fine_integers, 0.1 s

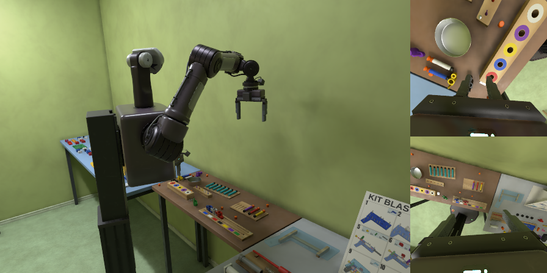R 503 1 487, 0 0 -100, 57 -82 0, 110. L 272 518 71, 0 0 -100, -77 -64 0, 35. Base. Camera -94 -1100 741, 32 91 -26, 94 -34 -5
50316,72,48700,-29950,-9416,-15,11000,27178,51785,7107,28465,-13251,-49,3485,0,0,0

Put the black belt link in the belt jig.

50318,62,48688,-29950,-9414,-9,11000,26534,55677,7086,28741,-12774,28,3485,1,-1,0
